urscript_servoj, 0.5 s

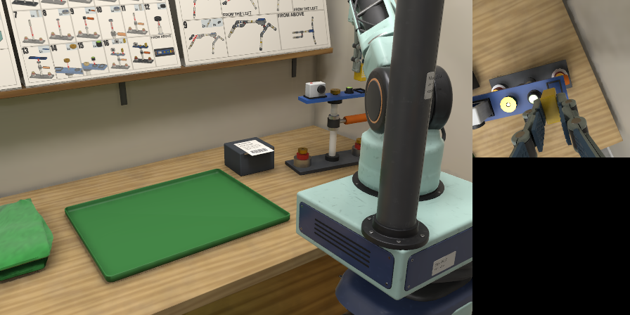R joints 28 57 -42 40 38 87 -43, 549 -442 305, 10 -1 -100, -18 -98 0, 19. Torso joints 438. Base. Camera -452 617 568, 79 -49 -36, -53 -85 -2
servoj([0.4881, 0.9908, -0.7349, 0.6983, 0.6665, 1.5220, -0.7543])
rq_move(220)
set_torso([0.438])
set_base([0.000, 0.000, 0.0000])

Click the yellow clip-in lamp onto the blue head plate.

servoj([0.4861, 0.9970, -0.7322, 0.7118, 0.6689, 1.4972, -0.7502])
rq_move(237)
set_base([0.000, 0.000, -0.0001])
